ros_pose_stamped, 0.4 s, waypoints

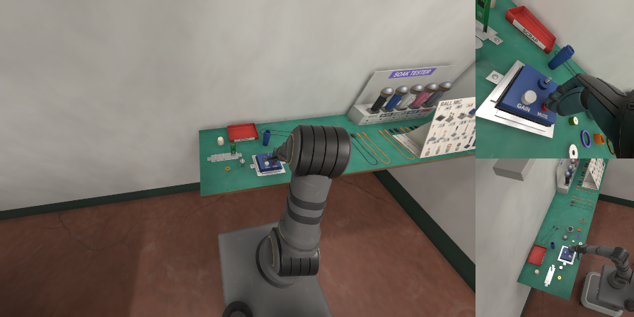R 465 -129 841, 0 0 -100, 95 -30 0, 0, tips 13 36 104, 20 41 105, 5 41 104. Base. Camera 13 145 1470, 62 -12 -78, -18 -98 0
pose: {position: {x: 0.4653, y: -0.1293, z: 0.8413}, orientation: {x: 0.807, y: 0.591, z: 0.002, w: 0.000}}
gripper: {position: 0.0000}
thumb: {thumb_x: 0.0127, thumb_y: 0.0361, thumb_z: 0.1039}
index: {index_x: 0.0200, index_y: 0.0407, index_z: 0.1049}
middle: {middle_x: 0.0051, middle_y: 0.0409, middle_z: 0.1041}
base: {forward: 0.0000, left: 0.0000, turn_left: 0.000}

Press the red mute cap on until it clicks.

pose: {position: {x: 0.4648, y: -0.1300, z: 0.8270}, orientation: {x: 0.807, y: 0.590, z: 0.000, w: -0.001}}
thumb: {thumb_x: 0.0155, thumb_y: 0.0606, thumb_z: 0.0916}
index: {index_x: 0.0158, index_y: 0.0288, index_z: 0.0992}
middle: {middle_x: 0.0041, middle_y: 0.0309, middle_z: 0.0982}
base: {forward: 0.0000, left: -0.0001, turn_left: 0.000}
